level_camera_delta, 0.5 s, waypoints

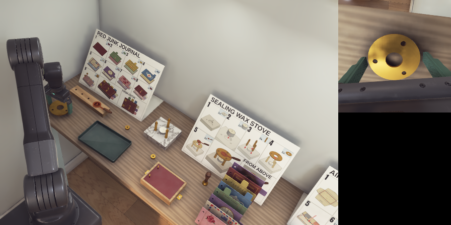R -383 1192 1072, 0 100 0, -89 0 45, 110. Base. Camera 1218, 9 73 67, 99 -12 0

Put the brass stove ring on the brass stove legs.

R500503500499500500481 B500500500
